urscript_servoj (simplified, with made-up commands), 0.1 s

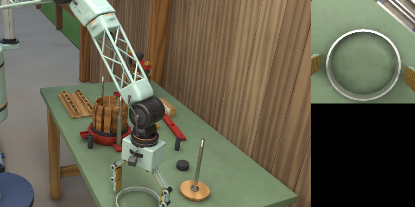R joints -6 70 71 0 39 88, 982 97 17, 0 0 -100, -99 -13 0, 176. Torso joints 239. Base. Camera 1622 -680 832, -57 72 -40, 76 65 9
servoj([-0.1009, 1.2169, 1.2387, 0.0009, 0.6869, 1.5437])
rq_move(1)
set_torso([0.239])
set_base([0.000, 0.000, 0.0000])

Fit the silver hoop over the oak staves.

servoj([-0.1010, 1.2192, 1.2426, 0.0008, 0.6768, 1.5438])
rq_move(59)
